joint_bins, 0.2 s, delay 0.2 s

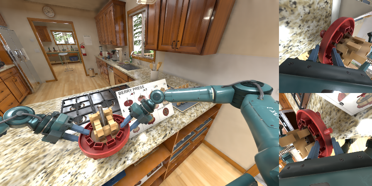R joints 98 51 -107 110 125 -41 42, 440 -70 165, 2 72 -69, -5 -69 -72, 40. L joints 91 56 -98 102 -51 55 -151, 452 123 164, -5 -72 -69, -2 -69 72, 40. Torso joints 487. Base. Camera 120 -28 526, 83 -28 -48, -31 -95 0

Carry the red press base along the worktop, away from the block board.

119 123 120 124 121 144 130 1 117 121 125 113 131 128 108 70 126 128 128 128
